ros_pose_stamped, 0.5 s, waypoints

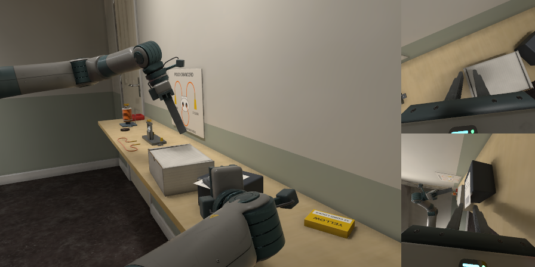R 633 -265 79, 23 95 -21, -5 -21 -98, 30. L 720 118 140, 35 -9 -93, -26 -97 -1, 30. Base. Camera 370 -809 336, 40 89 -21, 91 -42 -4
right_pose: {position: {x: 0.6327, y: -0.2649, z: 0.0792}, orientation: {x: -0.773, y: 0.094, z: -0.075, w: 0.623}}
right_gripper: {position: 0.0304}
left_pose: {position: {x: 0.7201, y: 0.1177, z: 0.1399}, orientation: {x: 0.975, y: -0.127, z: 0.182, w: 0.021}}
left_gripper: {position: 0.0299}
base: {forward: 0.0000, left: 0.0000, turn_left: 0.000}

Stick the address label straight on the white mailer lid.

right_pose: {position: {x: 0.6379, y: -0.2446, z: 0.0769}, orientation: {x: -0.771, y: 0.094, z: -0.076, w: 0.625}}
left_pose: {position: {x: 0.7199, y: 0.1186, z: 0.1400}, orientation: {x: 0.975, y: -0.127, z: 0.182, w: 0.021}}
